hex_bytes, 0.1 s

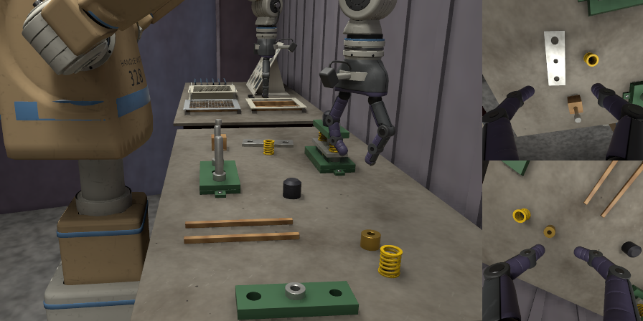R 183 198 686, -1 100 0, -58 -1 81, 39, tips 0 -33 145, 0 23 144. L 73 187 1304, 0 100 0, -7 0 -100, 79, tips 0 48 146, 0 -48 147. Base. Camera 360, 0 30 95, 100 0 0

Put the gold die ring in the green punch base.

7CB7A98D17FD8127B38EE8008008008008008008027B48DD8137F081D5E4800800800800800800800800800
